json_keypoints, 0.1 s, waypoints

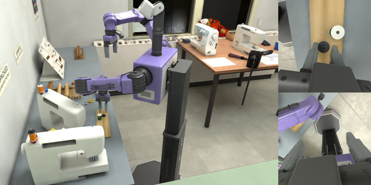R 359 1 446, 0 0 -100, 0 -100 0, 94. L 385 105 50, -13 30 -94, 92 40 0, 30. Base. Camera -374 1258 973, 34 -80 -49, -92 -40 2
{"right": {"points": [359.0, 1.0, 565.5, 359.0, 58.0, 445.5, 359.0, -56.0, 445.5]}, "left": {"points": [400.7, 69.0, 163.5, 407.4, 114.9, 50.1, 361.9, 95.2, 50.2]}, "base": [0.0, 0.0, 0.000]}

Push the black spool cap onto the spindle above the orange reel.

{"right": {"points": [358.7, 1.3, 566.0, 358.7, 58.3, 446.0, 358.7, -55.7, 446.0]}, "left": {"points": [399.7, 72.6, 143.4, 406.4, 118.3, 29.9, 360.8, 98.7, 30.2]}, "base": [0.2, 0.0, 0.000]}
